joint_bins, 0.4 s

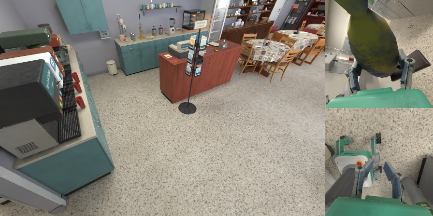R joints 80 9 23 117 -148 -42 -22, 220 -197 621, 0 0 -100, -26 -96 0, 28. L joints 123 -15 18 138 -157 -95 -52, 470 168 984, 97 0 -22, -18 -62 -76, 83. Torso joints 347. Base. Camera -1780 343 2044, -28 -67 -68, -92 40 -1

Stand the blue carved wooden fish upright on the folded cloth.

128 128 128 128 129 129 128 62 128 128 128 127 128 129 128 160 128 160 127 131
